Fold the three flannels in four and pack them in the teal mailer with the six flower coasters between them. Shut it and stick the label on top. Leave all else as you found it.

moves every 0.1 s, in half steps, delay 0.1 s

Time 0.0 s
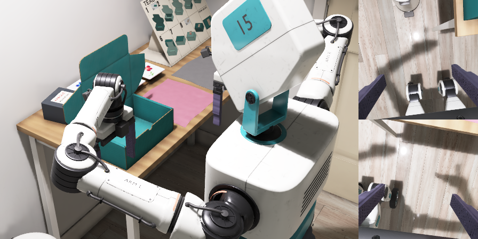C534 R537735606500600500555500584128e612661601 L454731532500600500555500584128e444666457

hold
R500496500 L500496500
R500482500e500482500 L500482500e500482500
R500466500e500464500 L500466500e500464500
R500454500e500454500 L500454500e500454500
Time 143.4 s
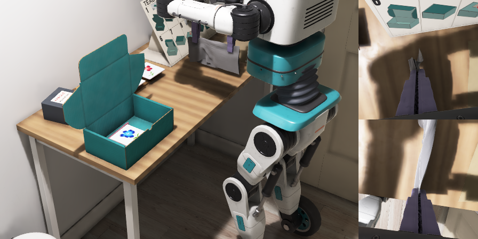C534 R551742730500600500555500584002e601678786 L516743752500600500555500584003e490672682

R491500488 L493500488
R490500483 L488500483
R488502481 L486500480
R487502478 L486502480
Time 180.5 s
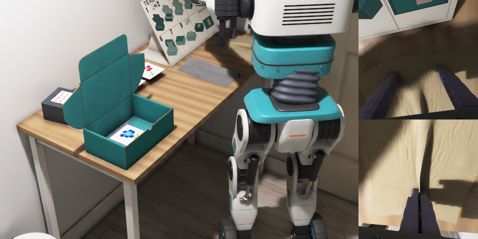C534 R587771785500600500560500580002e655687759 L555771809500600500560500580079e520687745

hold
hold
hold
L496508499500500500490
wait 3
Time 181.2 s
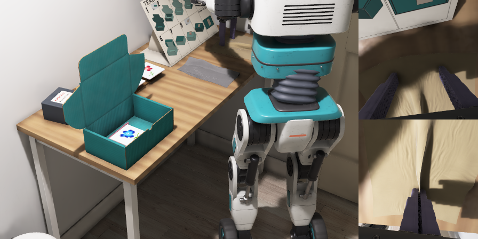C534 R587771785500600500560500580002e655687759 L555771809500600500559500580079e520687745

hold
hold
L498508501500500498490
hold
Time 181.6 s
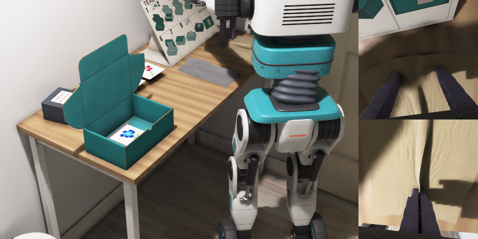C534 R587771785500600500560500580002e655687759 L555771809500600500559500580060e520687745

hold
hold
L498508500500502500490
hold
hold
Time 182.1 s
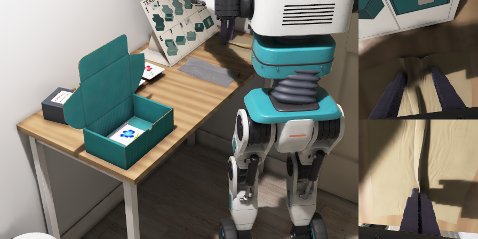C534 R587771785500600500560500580002e655687759 L555771809500600500560500580050e520687745

hold
L500508502500500500490
hold
hold
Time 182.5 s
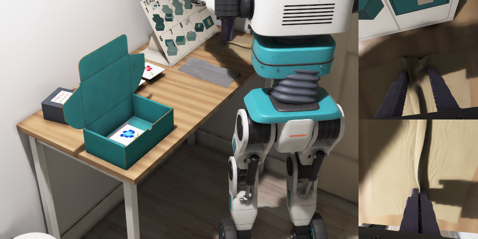C534 R587771785500600500560500580002e655687759 L555771809500600500560500580040e520687745

hold
L500506500
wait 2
L500506500500500498490
L500506500500500498490
L500506500500500500490
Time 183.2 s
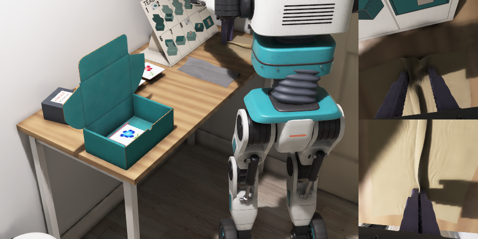C534 R587771785500600500560500580002e655687759 L555771809501600500560499580040e520687745

hold
L500506502500500500497
hold
hold
